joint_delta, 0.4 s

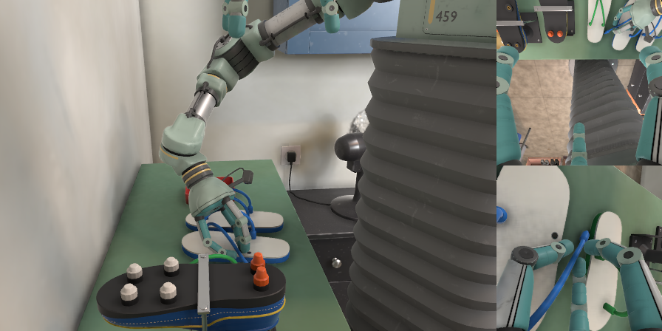R joints 42 53 -80 81 133 -63 -23, 385 -234 822, -14 67 -73, 77 54 34, 16, tips 0 -17 146, 13 8 146, -14 8 146. L joints 110 1 -90 85 -107 112 -43, 446 -81 1241, 0 0 -100, 0 -100 0, 142, tips 0 82 147, 71 -41 147, -71 -41 147. Torso joints 507. Base. Camera 774 336 1257, -55 -76 -36, -81 59 0

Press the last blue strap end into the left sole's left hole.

R497497501493500501495487t500507499i491495497m507496498 B500500500
